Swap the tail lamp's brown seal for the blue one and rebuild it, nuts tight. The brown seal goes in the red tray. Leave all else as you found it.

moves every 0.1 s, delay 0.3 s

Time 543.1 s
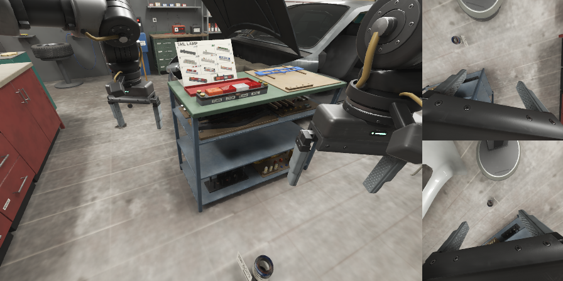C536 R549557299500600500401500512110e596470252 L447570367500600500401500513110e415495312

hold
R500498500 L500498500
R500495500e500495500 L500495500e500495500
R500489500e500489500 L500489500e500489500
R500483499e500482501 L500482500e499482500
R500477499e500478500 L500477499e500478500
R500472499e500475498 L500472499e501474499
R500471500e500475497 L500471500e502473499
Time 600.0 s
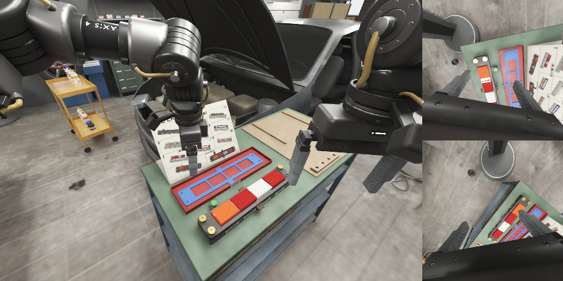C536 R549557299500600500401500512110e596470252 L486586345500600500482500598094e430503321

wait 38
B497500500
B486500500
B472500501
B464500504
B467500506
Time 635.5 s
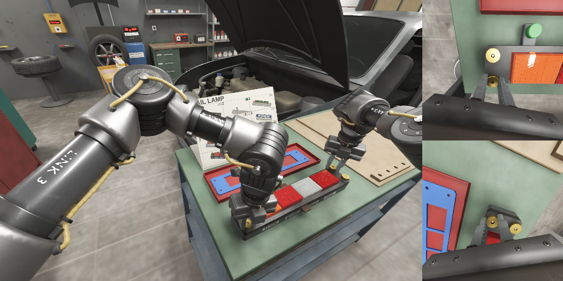C536 R619625375500600500589500455023e599545314 L526625319500600500595500531023e470533328

R500499500500435500500e500499500 L500500500500434500500
R499499500500434500500e500499500 L500500500500434500500e501497499
R499499500500434500500e500498500 L500500500500435500500e500499500
R499499500500434500500e501498500 L500500500500435500500
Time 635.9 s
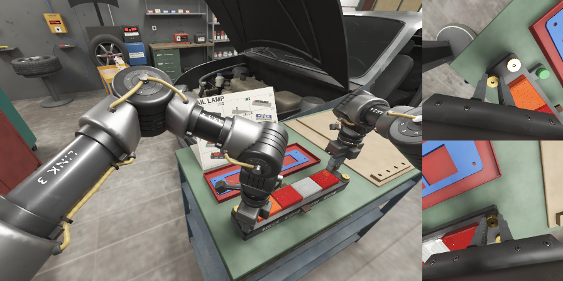C536 R619625375500600500593500537023e599545314 L526625319500600500540500592023e470533328

R499499500500447500500 L500500500500447500500
R499499500500470500500 L500500500500470500500
L500500500500489500500
hold
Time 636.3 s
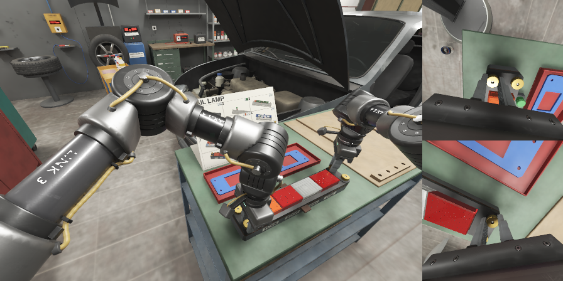C536 R619625375500600500534500594023e599544314 L526625319500600500458500591023e470533328

L500500500500500500500
R499499500500500500511 L500500500500501500511
hold
hold
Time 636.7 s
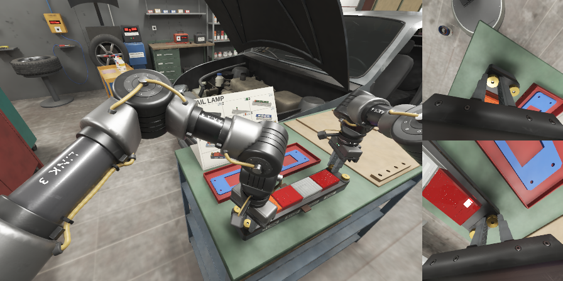C536 R619625375500600500508500600023e599543313 L526625319500600500435500576023e470535328

hold
R500500500500504500500 L499500499500504500500
R501500500500524500500e496509503 L499500499500523500500
R500500500500546500500 L500499500500545500500
R500500500500561500500 L500499500500561500500e504485494
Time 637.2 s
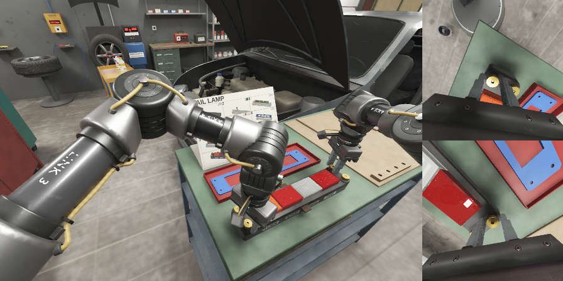C536 R619625375500600500507500600034e599543313 L527625319500600500435500576034e470535328

R499501499500565500500e492513504 L500500500500565500500
R500500499500565500500e497506502 L499500500500565500500
R500499499500565500500e500501501 L500499500500565500500
R500499500500565500500e499500500 L500499499500566500500
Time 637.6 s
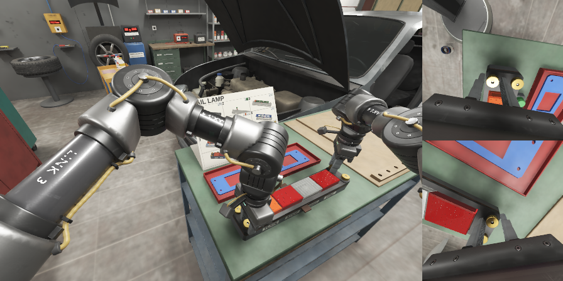C536 R619624376500600500553500585034e597547315 L526625319500600500477500597034e470532327

R499500500500565500500e500500500 L500500500500566500500
R500500500500565500500e501500500 L499500500500565500500
R500500500500566500500e501500500 L500500500500565500500
R500500500499565500500e500498500 L500499500500565500500
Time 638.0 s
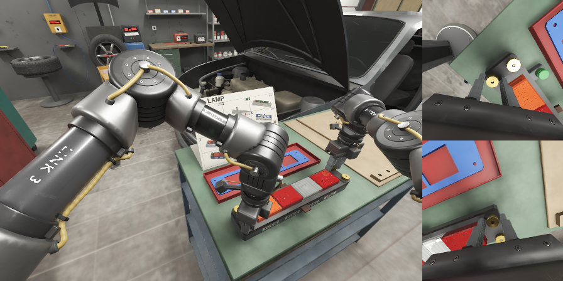C536 R619625375499600500599500517034e596549316 L526625319500600500558500582034e472526325

R500500500499565500500e498499500 L500500499500566500500
R500499499500565500500e499500500 L500499500500565499500e503490494
R500499500500565499500e500500500 L500500500500564499500e500496498
R499500500500566500500e501500500 L500500500500565500500e499500500
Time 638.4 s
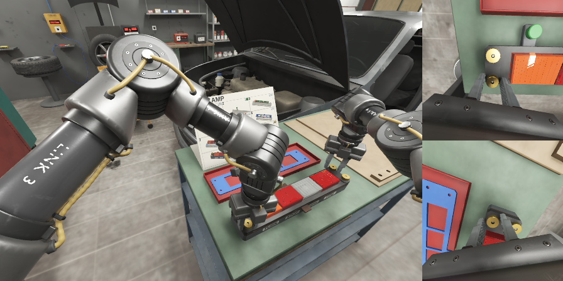C536 R619625375500600500578500438034e596549315 L526625319499600500599501511034e474521322

R500500500500565500500e500499500 L499500500500565500500e500500499
R500500500500565500500e500500500 L500500500500566500500e500500500
R500500499500565500500e500500500 L500500500500566500500e499500501
R499500499500565500500e499500500 L500500500500565500500e499501501
